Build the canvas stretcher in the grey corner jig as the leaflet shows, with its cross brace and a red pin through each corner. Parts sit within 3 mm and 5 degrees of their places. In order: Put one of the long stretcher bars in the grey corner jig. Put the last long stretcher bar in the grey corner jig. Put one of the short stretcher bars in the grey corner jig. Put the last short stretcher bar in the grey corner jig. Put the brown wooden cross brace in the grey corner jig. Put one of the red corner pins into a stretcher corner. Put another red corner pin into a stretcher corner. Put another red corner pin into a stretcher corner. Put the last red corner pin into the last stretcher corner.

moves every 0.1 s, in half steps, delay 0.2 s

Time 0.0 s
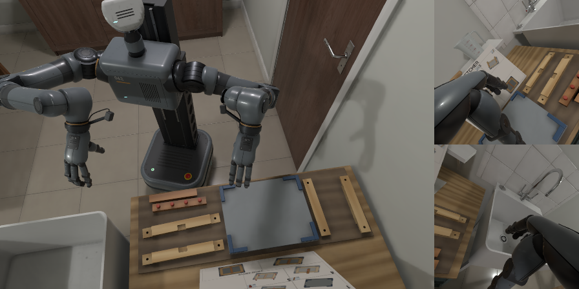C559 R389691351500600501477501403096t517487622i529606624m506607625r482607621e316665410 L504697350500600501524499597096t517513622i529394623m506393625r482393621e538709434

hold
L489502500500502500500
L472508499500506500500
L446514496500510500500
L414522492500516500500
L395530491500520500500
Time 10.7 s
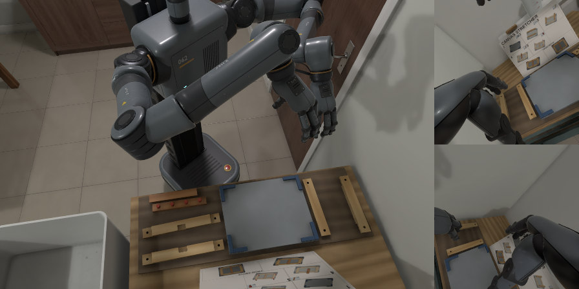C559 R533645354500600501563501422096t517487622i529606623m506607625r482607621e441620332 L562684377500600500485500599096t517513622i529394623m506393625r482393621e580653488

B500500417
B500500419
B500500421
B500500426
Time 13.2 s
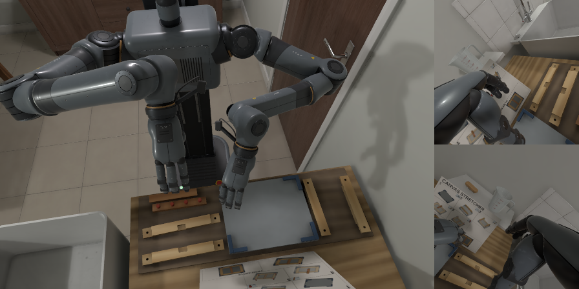C559 R466645326500600501509501400096t517487622i529606623m506607625r482607621e378619360 L494694329499600500530500595074t517499624i528410625m506408625r483409621e574664403

L438582492499474503500t500498500i500501500m500501500r500501500
L436588493499474504500t500496500i500503500m500502500r500501500
L436592493499476504500t501485498i499509499m500506499
L438596492499476503500t500499500i500501500m500501500
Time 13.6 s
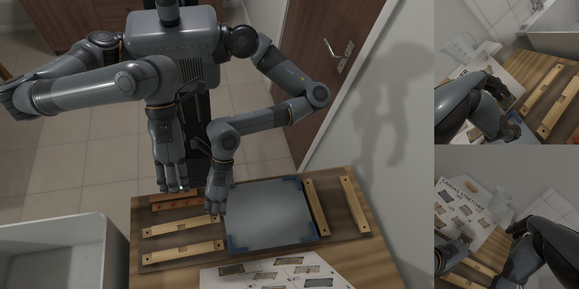C559 R466645326500600501509501400096t517487622i529606623m506607625r482607621e377619360 L480710327496600500511500599058t517490624i527416625m506414625r484416621e562679395

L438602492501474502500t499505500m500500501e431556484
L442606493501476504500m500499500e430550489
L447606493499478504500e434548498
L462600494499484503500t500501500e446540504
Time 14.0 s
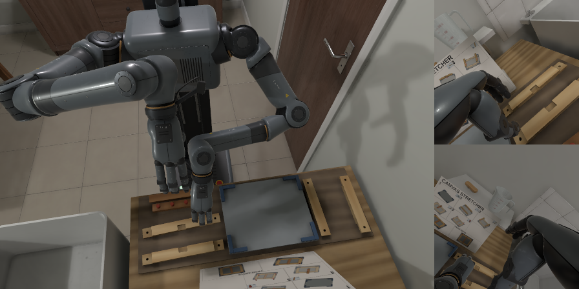C559 R466645326500600501509501400096t517487622i529606623m506607625r482607621e377619360 L466731325494600500493499600053t517487623i527418625m506417625r484417621e547691391

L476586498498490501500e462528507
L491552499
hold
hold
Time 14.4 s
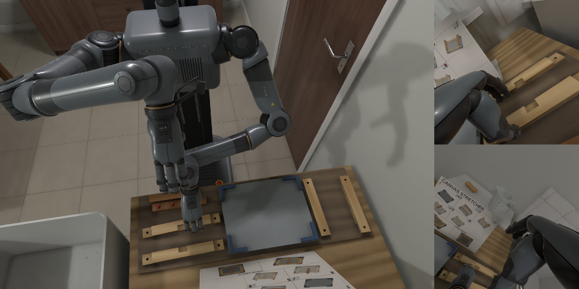C559 R466645326500600501509501400096t517487622i529606623m506607625r482607621e377619360 L458751324493600499482500598055t517489623i527418625m506417624r484417621e538697392

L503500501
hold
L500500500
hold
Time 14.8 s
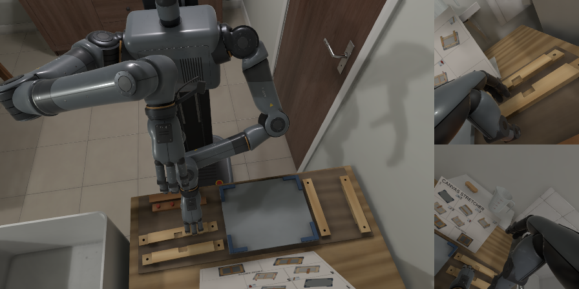C559 R466645326500600501509501400096t517487622i529606623m506607625r482607621e377619360 L458752324493600499482500598055t517489623i527418625m506417624r484417621e538697392

Lt500498500i500501500m500502500r500502500
L499494496498508501500t500496500i500502500m500501500
L495488491496520501500t500499500i500501500r500501500
L491486486494536500500m500501500
L486488479489552500500
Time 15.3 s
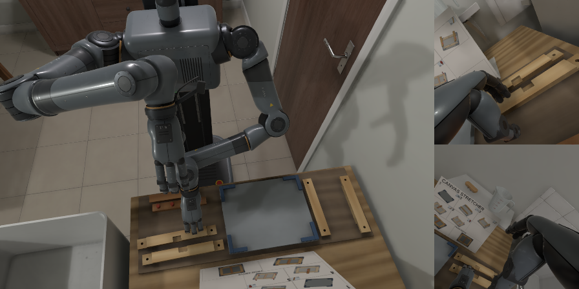C559 R466645326500600501509501400096t517487622i529606623m506607625r482607621e377619360 L458751324493600498486501599052t517487623i527419625m506418624r484419621e540696392

L487492475487560500500e534462484
L486492473488564502500e533456480
L486494473489566506500e528454477
L484496472488566508500e520450472
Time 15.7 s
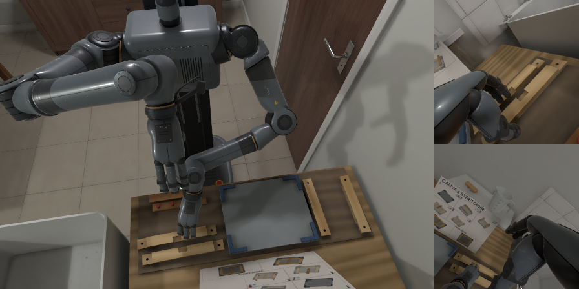C559 R466645326500600501509501400096t517487622i529606623m506607625r482607621e377620360 L455749319492599494525508597052t517488623i527419625m506419624r484419621e546689388

L486500471488566508500
L484500474491564510500
L487500475493558509500
L486502477494552508500
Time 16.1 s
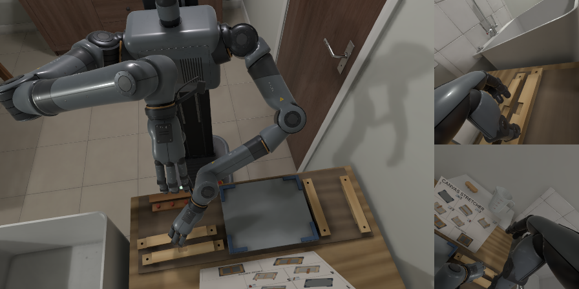C559 R466645326500600501509501400096t517487622i529606623m506607625r482607621e377620360 L452749314483598492567517572052t517488623i527419625m506419624r484419621e547676380

L488504477495548510500
L491504469495548510500e393410438
L493504468494550508500e391464462
L492508484498542505500e417506483
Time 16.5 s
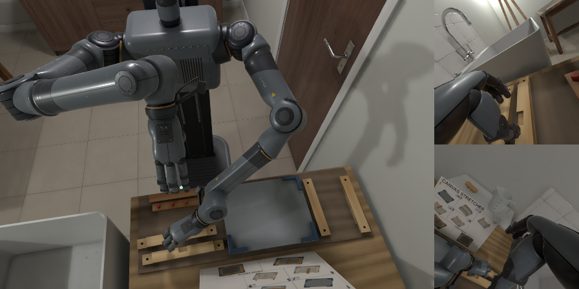C559 R466645326500600501509501400096t517487622i529606623m506607625r482607621e378620360 L449750309474596496587525541052t517488623i527419625m506419624r484419621e532654365

L495508491499526504500e455524499
hold
hold
hold
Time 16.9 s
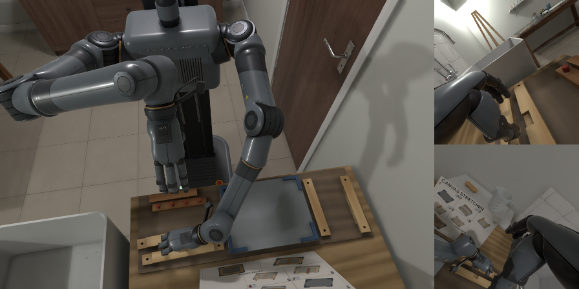C559 R466645326500600501509501400096t517487622i529606623m506607625r482607621e377619360 L448752305470595502594529517052t517488623i527419625m506419624r484419621e520657363

hold
L502510499t500501500i500499500m500498500r500499500
L506520498
L504528499i500499500r500499500e496538508
